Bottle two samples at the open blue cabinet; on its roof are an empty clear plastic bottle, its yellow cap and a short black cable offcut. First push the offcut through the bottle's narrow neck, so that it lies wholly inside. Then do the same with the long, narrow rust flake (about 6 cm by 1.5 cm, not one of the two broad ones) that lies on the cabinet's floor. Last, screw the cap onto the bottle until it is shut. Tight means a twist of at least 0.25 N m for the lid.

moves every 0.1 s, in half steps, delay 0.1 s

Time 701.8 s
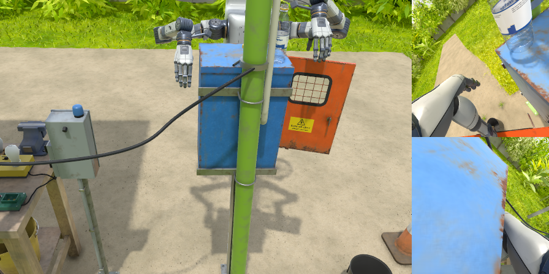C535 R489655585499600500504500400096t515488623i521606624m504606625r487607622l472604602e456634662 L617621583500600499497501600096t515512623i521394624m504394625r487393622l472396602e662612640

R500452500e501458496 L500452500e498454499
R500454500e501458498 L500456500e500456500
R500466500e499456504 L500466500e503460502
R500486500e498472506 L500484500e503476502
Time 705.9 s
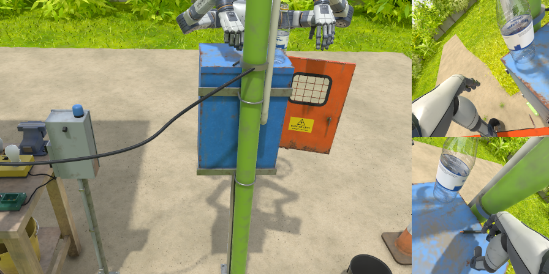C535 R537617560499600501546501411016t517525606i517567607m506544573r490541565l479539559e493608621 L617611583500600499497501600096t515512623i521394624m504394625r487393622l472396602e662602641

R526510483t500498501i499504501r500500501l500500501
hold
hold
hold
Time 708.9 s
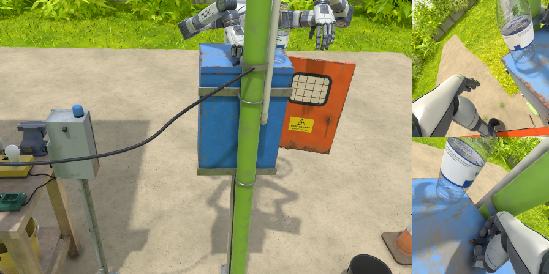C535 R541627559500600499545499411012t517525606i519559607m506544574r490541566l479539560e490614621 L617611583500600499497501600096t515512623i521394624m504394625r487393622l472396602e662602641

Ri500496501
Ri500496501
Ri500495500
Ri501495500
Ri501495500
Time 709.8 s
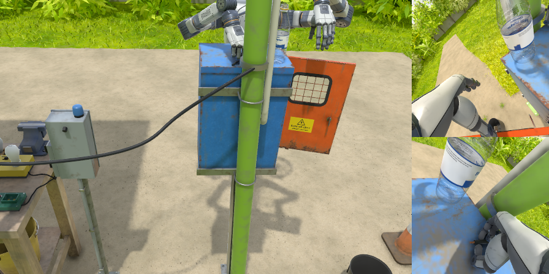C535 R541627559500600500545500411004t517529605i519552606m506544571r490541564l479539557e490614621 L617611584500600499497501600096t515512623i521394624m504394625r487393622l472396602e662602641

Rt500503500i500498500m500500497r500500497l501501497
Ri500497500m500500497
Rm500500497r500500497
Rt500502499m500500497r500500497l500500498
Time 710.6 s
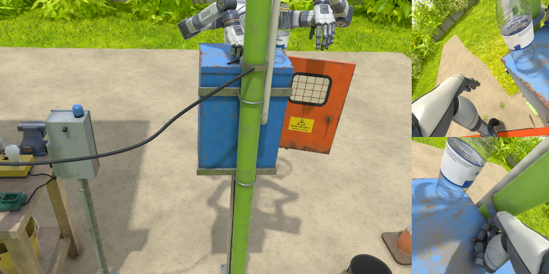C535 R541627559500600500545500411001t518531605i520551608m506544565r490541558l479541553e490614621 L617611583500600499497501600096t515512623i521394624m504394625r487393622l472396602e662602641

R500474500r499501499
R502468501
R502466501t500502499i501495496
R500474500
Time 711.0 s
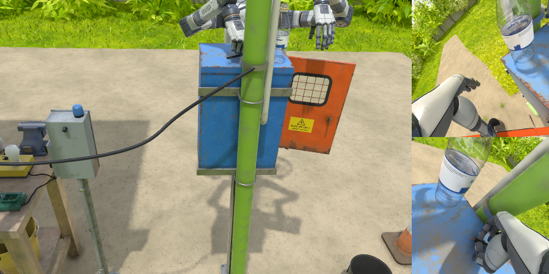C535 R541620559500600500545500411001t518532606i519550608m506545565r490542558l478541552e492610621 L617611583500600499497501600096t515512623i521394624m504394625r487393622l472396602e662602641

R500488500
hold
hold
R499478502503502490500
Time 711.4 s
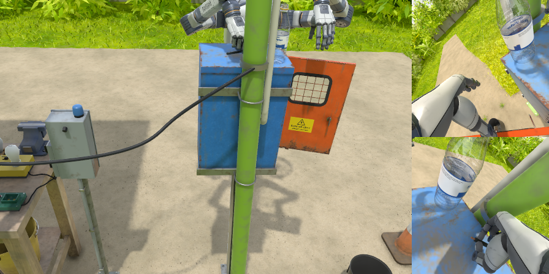C535 R541619559500600500545500411000t518532606i519551608m506545565r490542557l478541552e493609620 L617611583500600499497501600096t515512623i521394624m504394625r487393622l472396602e662602641

R499456504507504478500
R501444508509506469500
R505442514509508466500
R506444518510508467500
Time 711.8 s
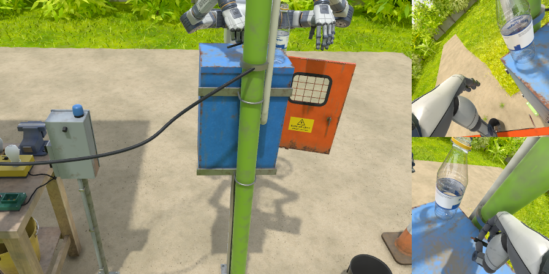C535 R542607561521598505540496409000t518532606i519551608m506545565r490542557l478541552e493606621 L617611583500600499497501600096t515512623i521394624m504394625r487393622l472396602e662602641

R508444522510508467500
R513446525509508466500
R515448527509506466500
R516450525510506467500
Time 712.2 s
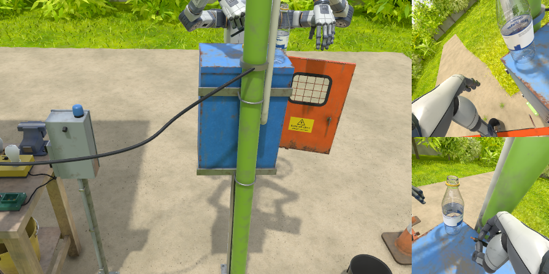C535 R546595567546589510534493406000t518532606i519551608m506545565r490542557l478541552e491605622 L617611583500600499497501600096t515512623i521394624m504394625r487393622l472396602e662602641

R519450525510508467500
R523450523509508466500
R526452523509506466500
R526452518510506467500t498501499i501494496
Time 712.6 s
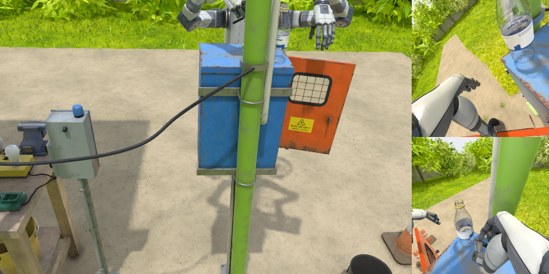C535 R552582572569571513526492404000t518533605i520547605m506545565r490542557l478541552e490605623 L617611584500600499497501600096t515512623i521394624m504394625r487393622l472396602e662602641

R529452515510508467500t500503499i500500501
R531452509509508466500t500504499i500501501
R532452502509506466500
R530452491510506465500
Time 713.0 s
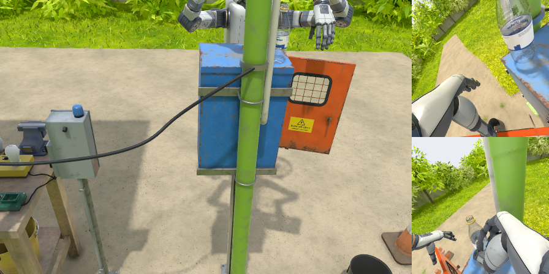C535 R560570574586550513518493402000t518536605i520548606m506545565r490542557l478541552e491606622 L617611584500600499497501600096t515512623i521394624m504394625r487393622l472396602e662602641

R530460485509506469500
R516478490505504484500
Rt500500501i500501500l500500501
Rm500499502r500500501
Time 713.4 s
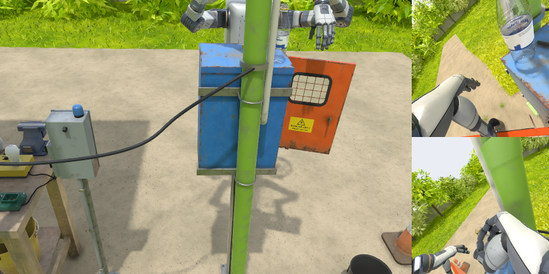C535 R563566572591540512516494401000t518536606i520549606m506545565r490542558l478541552e494606621 L617611583500600499497501600096t515512623i521394624m504394625r487393622l472396602e662602641

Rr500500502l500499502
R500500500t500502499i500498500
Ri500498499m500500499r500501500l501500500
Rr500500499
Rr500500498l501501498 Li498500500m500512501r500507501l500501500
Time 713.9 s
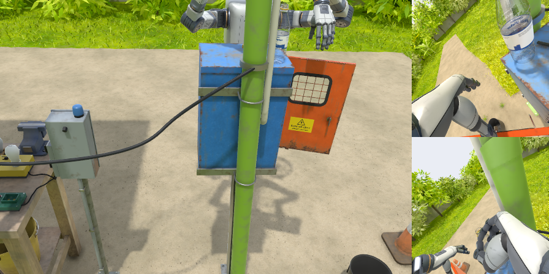C535 R563566572591540512515494401000t518536606i520548606m506544565r490542559l479541553e494606621 L617611583500600499497501600096t515512623i521394624m504394625r487393622l472396602e662602641

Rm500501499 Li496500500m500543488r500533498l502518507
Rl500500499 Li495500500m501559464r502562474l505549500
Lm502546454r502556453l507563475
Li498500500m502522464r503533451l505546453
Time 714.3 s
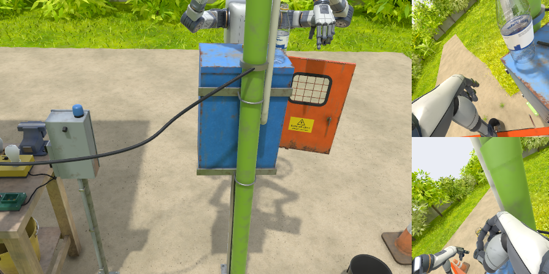C535 R563566572591540512515494401000t518536606i520548606m506545565r490542557l478541552e494606621 L617611583500600499497501600074t515512623i516395624m505451594r488453599l476443603e662602641

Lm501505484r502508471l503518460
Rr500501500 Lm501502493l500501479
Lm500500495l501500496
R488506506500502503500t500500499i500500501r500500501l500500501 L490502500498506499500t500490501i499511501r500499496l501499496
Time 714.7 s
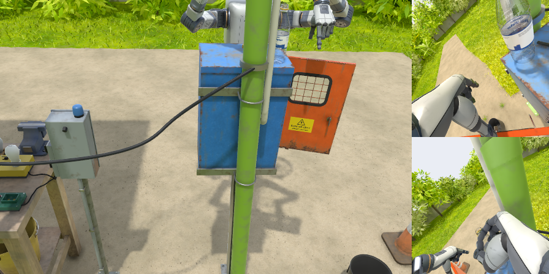C535 R563566572591541512515494401000t518536606i520548606m506545565r490543557l478541552e494606621 L617611583500600499497501600072t515512623i516395624m506456575r490461570l479462562e662602641

R465518519500504513500t500500499m500499502 L467504497497520495500t500488501
R443530531501506521500t500501500r500499502l501499502 L448504498495532493500t500487501i500513501
R428538537502508527500i500499499m500499503 L442506500495534493500t500490497i500513490
R421542542502508530500t500502500m500500501l501500500 L444506504495534493500t500489491i500513486
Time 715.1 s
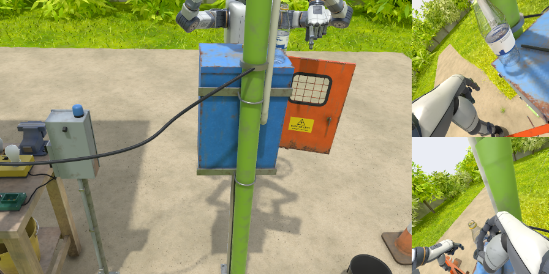C535 R552572578585552508511497401000t517536606i520549607m506544567r490542559l479540554e485607625 L608612583504600496516504599049t515498624i515411624m506456574r490460567l479461559e660602638

R421544542504508531500t500502499m500501499r500500499 L445506505494534495500t501487483i501511483
R421544542504510531500t500500499i500500499m500501498r500501498l500501499 L447506507494534495500t501490485i502509490
R423542544501510531500i500501500m500500499r500500499 L447506507495534493500t501489490i502510496
R421542542501508531500i500500501m500499501r500500501l500500501 L445506508495536493500t500489496i501510499
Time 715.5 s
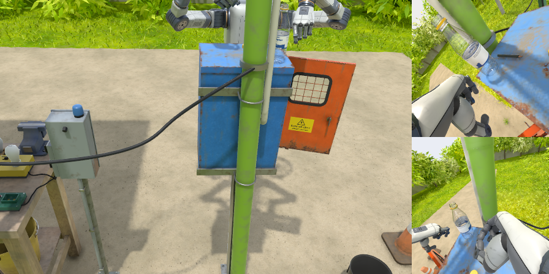C535 R534582587571570503504501400000t517536605i520549606m506545566r490542558l478541553e474608634 L596613584507599490542506591028t517484608i517426608m506456574r490460567l479461559e656603634

R421544542504508531500t500502500i500498500 L444506507495536493500t501490499i500505500
R422544541504508531500i500498499m500500499r499500500l501500500 L447506507493534492500t500498500i500504500
R425544541502508530500r500500499l500500499e457502558 L447506507494532495500t500501500e480498487
R424544542502510530500t501500500i500500499r500500498e459506562 L445506505494534495500t500502500
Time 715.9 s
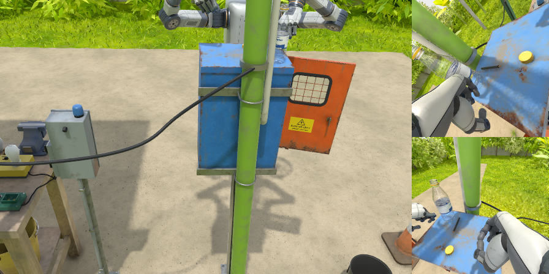C535 R516593596554584501497503400000t517536606i520548606m507544565r490542559l479541553e465609645 L584615585509598483564507576017t517476607i517432608m506456574r490460567l479461559e651603630

R421544542503510532500m500500501r500500499e466508560 L446506504495534493500t500497500
R422544541503508532500m500500502r500500501l501500501e471512556 L448508502495534493500t500499499i500502499r500500499
R425544541502508530500t500501499i500499500r500500502 L447506499494534495500t500496498i501505498m500500499r500500498l500500499
R425546541502510530500t500502499i500498499m500500501r500500501 L448506495494534495500t500499500i500501500m500500501r500500499l500501500
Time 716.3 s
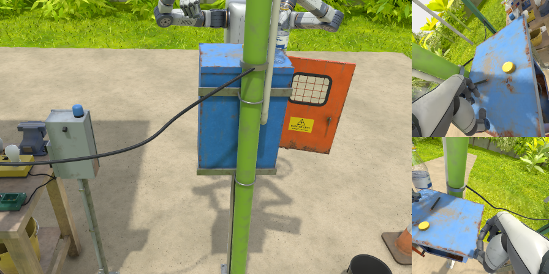C535 R498603606533594499489503401000t518536605i520549606m507544567r490542559l479541554e458612658 L573616585509597477582506557015t517475606i517434607m506456574r490460566l479461559e645604626

R422546541504510531500m500500499r500500499l500500499 L449508488495534493500t500496499i500503499m500500499r500500498l500500499
R425544541502510530500m500500498 L454506481493534492500t500500501i499497501m500500501r500500501l500500501
R430542537502508527500t500499500i500500501m500500499 L459506471492534494500
R437538532503508525500t500499500i500500501m500500501r500500501l500500501 L470506461494534495500
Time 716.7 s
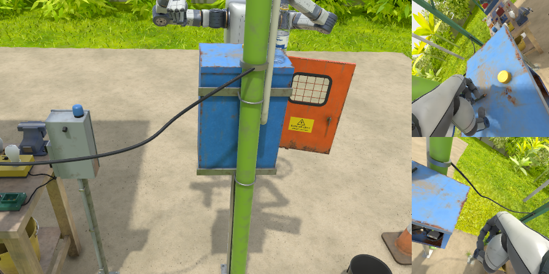C535 R479614616509600499481501402000t518536605i520549607m507544565r490542558l478541553e454616675 L561617580507595469595503530013t517473606i517433608m506457574r490460566l479461560e636605622

R449530526503506522500t500500501 L483504456495532493500i500499500
R464522520502504514500t500502499i500498498 L492502461497526495500
R484510508501502506500m500500499r500500499l501500500 L499502479497514498500
R496502502l501500499
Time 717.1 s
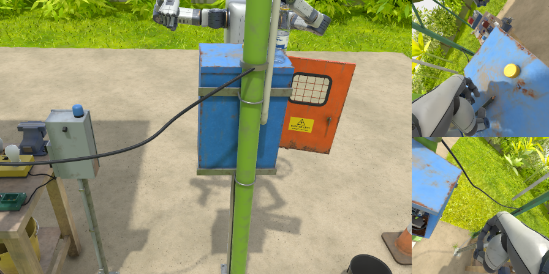C535 R472618619500600500478500402000t518536605i520548606m507544566r490542559l478541554e454616685 L559618573505594466599500515014t517473606i517433607m506457574r490460566l479461560e630606620

Rt501500500i500500501r500501498
Rt500500501i500500501m500500501r499500500
Rr500500501l500500501
Rt500501500i500499499m500500502
Rt500502498i500498498m499500500 L498512499
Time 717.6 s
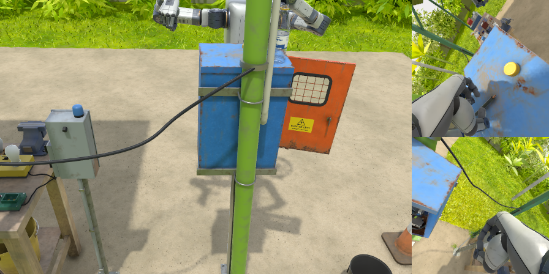C535 R472618619500600500478500402000t518536606i520549607m507544567r490542559l478541554e454616685 L560618573505594466599500515014t517473606i517433607m506457574r490460566l479461560e630606620

Rm500501499r500500499l500500499 L497528498
Rt500502499m500501498 L497534498
Rt500500501i500500501m500500499 L498532499
Ri500500501m500500501r500500501l501500501 L497526500
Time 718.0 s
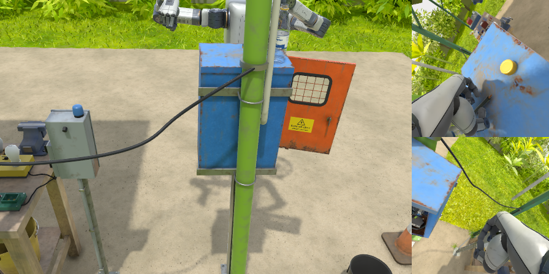C535 R472618619500600500478500402000t517536605i520548606m507545566r490542558l478541553e454616685 L559623573505594466599500515014t517473606i517433607m506457574r490460566l479461560e631610620

Rm500499502 L499520502
Rt500501499i500499499 L499514502
Rt500502498i500498498m499500500 L500514500t501500501
Rm500501499r500500499l500500499 Li500500502
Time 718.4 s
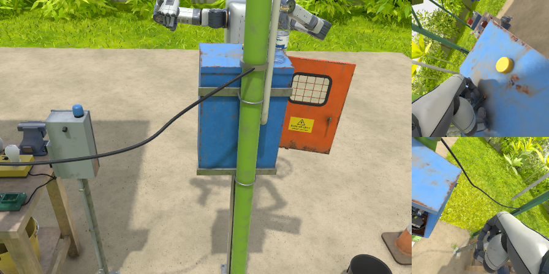C535 R472618619500600500478500402000t517536605i520548606m506544566r490542559l479541554e454616685 L559625573504594466599501515013t516473606i517433607m506457574r490460566l479461560e632610620

Rm500501498r500500498 Lt501499500i500500501
Rt500500501i500501500m500500499r500500499 Lt501496499i500503500m500500498r500500498l500500498
Ri500501500m500500501l500500501 Lt501495499i500504499m500500497r500500497
Ri500500501m500499502r500500501 Lm500500497l501500497
Rt500502499i500498499m500500501 Li500503500m500500497r500500497
Rm500500499l500500499 Lm500500497r500500497l501499498
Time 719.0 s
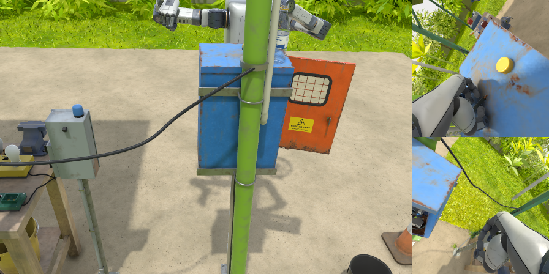C535 R472618619500600500478500402000t517536606i520550607m507544567r490542559l478540554e454616685 L559625573504594466599501515009t516470605i518435606m506456571r490460564l479461557e632611620

Rr499500499 L500512500m500500497l500500498
Rt501500500i500499500m500500498 Lm500500497r500500497l500500498
Rm500500501l501500500 Li500502501m500500497l500500498
Rr500500501l501500501 L502506501
Rm500500502 L500496503t501498500i500503501m500500497r499499498l500499498
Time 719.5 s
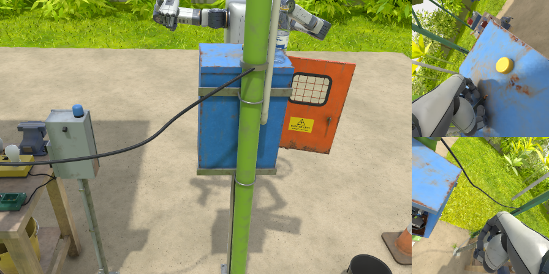C535 R472618619500600500478500402000t518536606i520549607m507544566r490542559l478540553e454616685 L559625573504594466599501515007t517468605i518436606m506456566r491460560l479460554e632611620

Rt500502499i500498499 L502484504m500499498
Rm500500499r500500499l500500499 L502472504t501498500e498478503
L501466506t500498500i500502500r500499499l500499499
Rt500501500i500500499 L498466506t500499501i500502501m500501509r500501507l500502506
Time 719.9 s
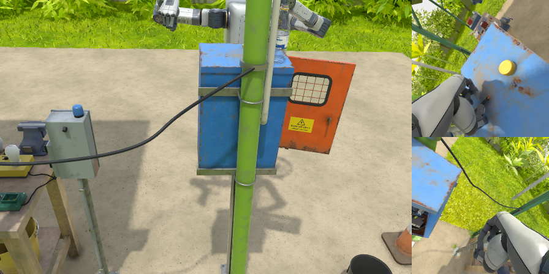C535 R472618619500600500478500402000t518536605i520548607m507544566r490542559l478540553e454616685 L559620574505594466599500515004t518466605i518439607m506456564r490459558l478459552e631607620

R500500500t500501500m500500501r500500501l501500501 L499478504t500497501i500503501m500501510r500501508l500502507
Rt500501500 Lt500497501i500504501
Rt500500499m500500502 Li500504501
Rt500501499i500499499r500500501l500500501 L500500500t500498500i501505500l501500501
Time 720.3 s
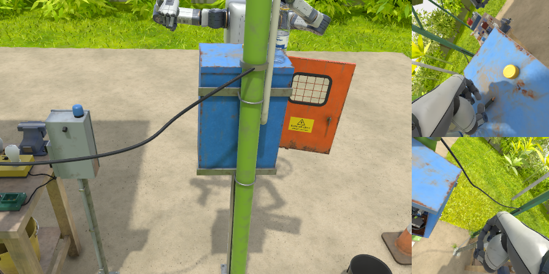C535 R472618619500600500478500402000t518536606i520549607m507544567r490542560l479540554e454616685 L559617575505594466599500515000t518464606i518442608m506457574r490460566l478461559e630605620

Rt500502499i500498499m500500499r500500499l500500499 Lt500498500i501505500
Li501505499
Rm500500498r500501498l500501498 L500502500t500505500i499495500
Rt500499500i500499500l500501500 L501512496t500511500i498487500
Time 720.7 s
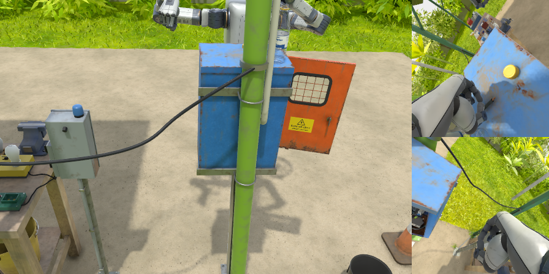C535 R472618619500600500478500402000t517537605i520549606m507544566r490542559l478541553e454616685 L559617575505594466599500515000t518463606i519447608m506457574r490460566l479461560e630605620

Ri500499500m500500501r500500501l501500501 L501522493i498487500
Ri500499500 L499528492
Rt500501500m500500502l501499501 L499528494
Rt500503499i500499499m499500500 L500524497
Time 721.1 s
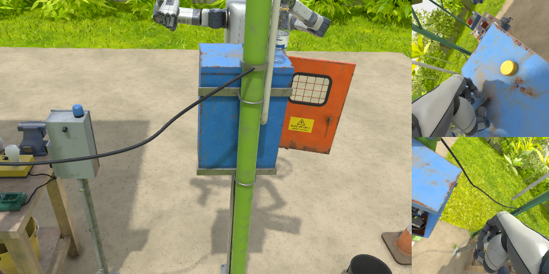C535 R472618619500600500478500402000t517536605i520549607m507544567r490542560l479540554e454616685 L559623573505594466599500515013t518473606i517434608m506457574r490460566l479461560e631608620

Rm500500499r500500499l500500499 L498518499
Rm500501498r500500498l500501499 L500512500
Rt501500500i500500499m500500499r500500499
Ri500499500m500500501
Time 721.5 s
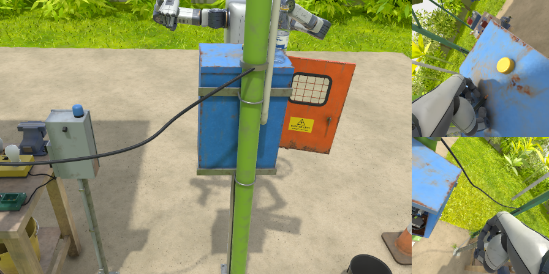C535 R472618619500600500478500402000t518536605i520549607m507544566r490542559l478541553e454616685 L559625573505594466599501515013t518473606i517434607m506457574r490460566l479461560e631610620

Ri500499500r500500501l500499501 Li500499501
Ri500499500m500500502r500500502 Lt500496500i501504501
Rt500502499i500498499m500500501r500500501
Rm500500499r500500499l501501500 Lt500496500
Rl500501499 L502506501t500497500i500505500
Rt500500501i500500499 Li500505500
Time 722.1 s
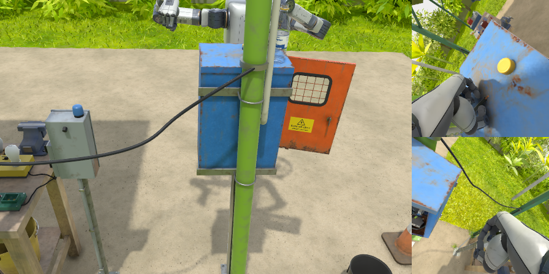C535 R472618619501600500478500402000t518536605i520548607m507544566r490542559l478541553e454616685 L558625573504594466599501515006t518468606i518437607m506457574r490460566l479461560e631610620

Rt500500501m500500501r500500501l501500500 Lt500498500
Rt500501500i500501500l501499501 Lt500503500i501505500
Ri500499500
Rt500502498i500498499m499500500r499500500 Li501504500
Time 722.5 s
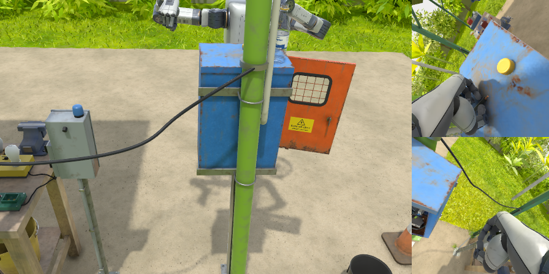C535 R472618619501600500478500402000t518536606i520549607m507544567r490542560l479540554e454616685 L558625573504594466599501515006t518470606i519441607m506457574r490460566l479461560e631610620

Rt500502499m500500499r500500499l500501499 Li500504501
Rm500500498r500501498 Li500504501
Rt500500501i500499500m500500499 Li500504500
Rm500500501r499500500l500500501 Li501505500
Rr500499501
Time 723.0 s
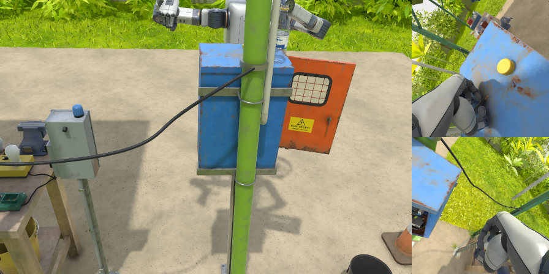C535 R472618619501600500478500402000t517536606i520549607m507544566r490542558l479541553e454616685 L558625573504594466599501515005t518471606i519444607m506457574r490460566l479461560e631610620

Rt500500499r500499502 Li501504500
Rt500502498i500498498r500500501 Lt500498500i500501500
Rm500500499r500500499l501500499 Lt500495499i500503499m500500497r500500498l500500498
Ri500498499r500501498 Lr500500497l501500497
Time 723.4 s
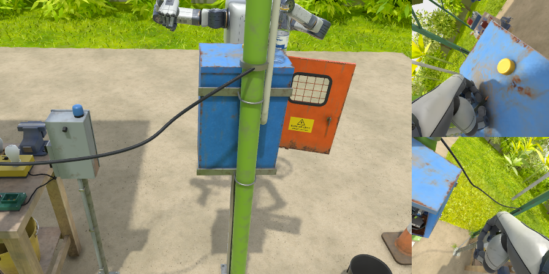C535 R472618619501600500478500402000t517536605i520549606m507544567r490542560l478541554e454616685 L558625573504594466599501515003t518470606i519446607m506457574r490460566l479461560e631610620

Rt501500500i500500501r500500499 Lt500496499i500503499m500500497
Rm500500501l500500501 Lt500497499i500504499m500500497r500500497l501500497
Ri500500499r500500501 Li501504499m500500497r500500497
Rt500501500i500499499r500500501 Lm500500497l500500497
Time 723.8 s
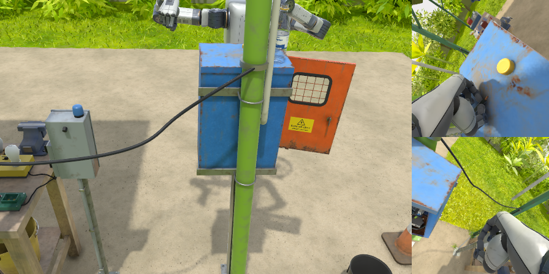C535 R472618619501600500478500402000t518536605i520549607m507544566r490542559l479541554e454616685 L558625573504594466599501515000t518466606i519446607m506456570r490460562l479461556e631610620

Rt500502499i500498498l501500500 Lm500500497r500500497
Ri500498499m500500499r500500499l500500499
Rt500501500i500499500m500501498 Lm500500497r500499498l500499499
Ri500500501m500500499
Ri500500501m500500501r500500501l501500501 L503500500
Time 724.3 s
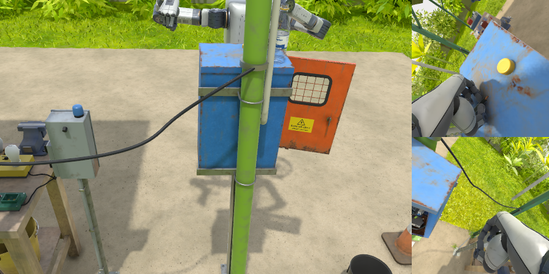C535 R472618619501600500478500402000t518536605i520549607m507544565r490542559l478541553e454616685 L558624573504594466599501515000t518466606i519446608m506456566r490460559l479460553e631610620

Ri500500499 L503492502m500499499r500499499l500499499
Rt500502499i500498498 L502480504
Rm500500499r500500499l500500499 L499468504t500500499r500499499
L499464504m500500502r500499501l500500501
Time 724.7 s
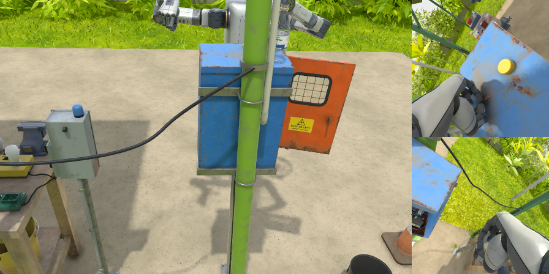C535 R472618619500600500478500402000t518537605i520549606m507544567r490542560l479541554e454616685 L559621574505594466599500515000t518466606i519447608m506455564r490459558l478459552e630607620

Rt500499500i500499500 L499466504i500503498
Rt500499500i500500501m500500501r499500500 L500478503m500501503r500500502l501500502
Rt501500500i500499500r500500501l500500501
Rt500502499
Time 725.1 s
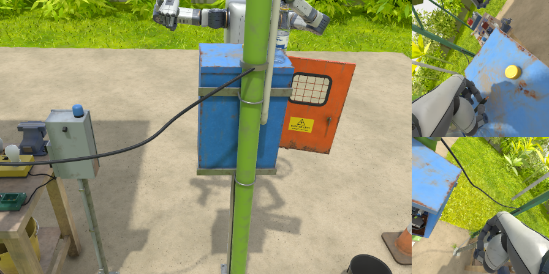C535 R472618619500600500478500402000t517536605i520549607m507544566r490542559l478541553e454616685 L559616574505594466599500515000t518467606i519447608m506456567r490458560l479459554e629605620

Rt500503499i500498498
Rm500500499r500500499l501500499 L499500502
Rt500501500i500500499 L501498518505494507500
Rt500500501 L502496537512488514500
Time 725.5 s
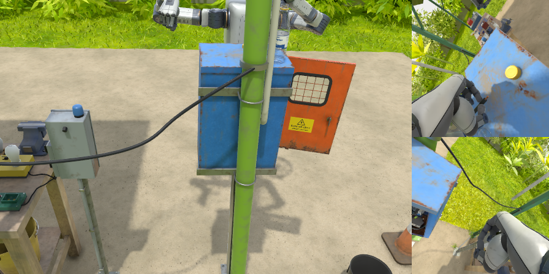C535 R472618619501600500478500402000t517537605i520549606m507544566r490542559l479541553e454616685 L559616577503595469598503518000t518467606i519447608m506457568r490458560l479459554e630605620

Rm499500501r500500501l500500501 L506490551515482520500
Ri500499500 L508482557517480524500e543506513
Rt500502499i500498499 L514474557519480525500e548504517
Rm500500499r499500499l500500499 L516468551519480525500e540500516
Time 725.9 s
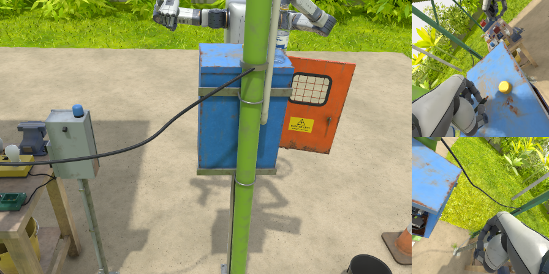C535 R472618619501600500478500402000t517536606i520549607m506544567r490542560l479541554e454616685 L560612588491597479594515531000t518467606i519447608m506457568r490458560l479459554e639607623

Rr499501498 L520460543519478525500
Rt501500500i500499500r500500499 L523452536519480525500
Rm500500501l501500500 L527446527520480526500
Rr500500501l501500501 L529444518520480523500
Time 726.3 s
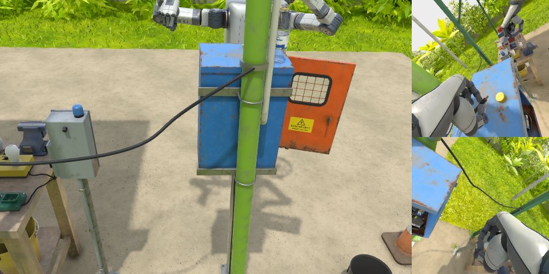C535 R472618619501600500478500402000t518536606i520549607m506544566r490542559l478541553e454616685 L564602597475596490583527548000t518467606i519447608m506457568r490458560l479459554e647606627

Rm500500502r500500502 L528442509520480523500
Rt500501499i500499499l500500501 L526440503519480525500
Rt500502499i501498499m500501500r500500499 L526442495519478525500
Rm500501498l500500499 L529442489519480525500
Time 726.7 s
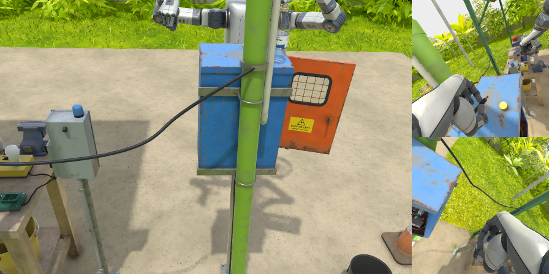C535 R472618619501600500478500402000t518536605i520549607m506544567r490542560l478541554e454616685 L570589598458591498569533565000t518467606i519447608m506457568r490458560l479459554e650604630

Rt500501500i500499500 L528442484519480525500
Rt500500499i499500500m500500499 L523444480517480524500
Rt500500499m500499501r500500501l500500501 L523446474517478524500
Rt500501500m500499502 L521448470519480525500e503480510
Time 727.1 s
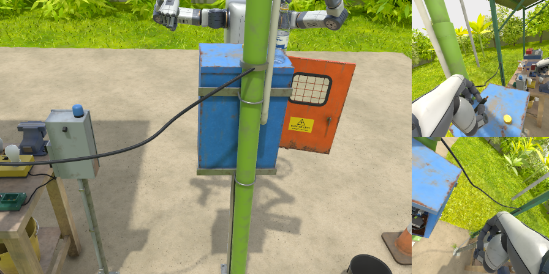C535 R472618619500600500478500402000t518536605i520549607m506544566r490542559l478541553e454616685 L575576594442581503551534579000t518467606i519447608m506457568r490458560l479459554e651601631

Rt500502499i500498498 L519450466519480525500e498480506
Rm500501499r500500499l501500499 L520454462517478524500
L515456458517478524500
Rt500500501i500500501 L513458454517480524500
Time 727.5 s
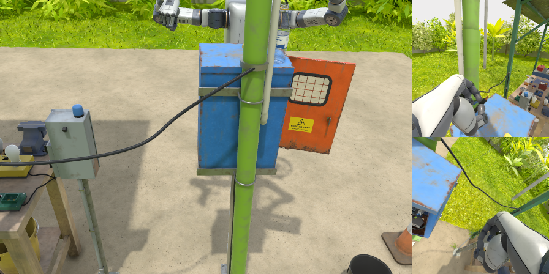C535 R472618619500600500478500402000t518537605i520549606m507544566r490542559l479541553e454616685 L578565586427568503531530590000t518467606i519447608m506457568r490458560l479459554e650597632

Ri500500501m500500501r500500501l500500501 L510462452519480525500
L505468448519478525500
Rt500501499i500499499m500499502 L503472444517478524500
Rt500502498i500498498m500499500r499500500l500500499 L499476443517480524500
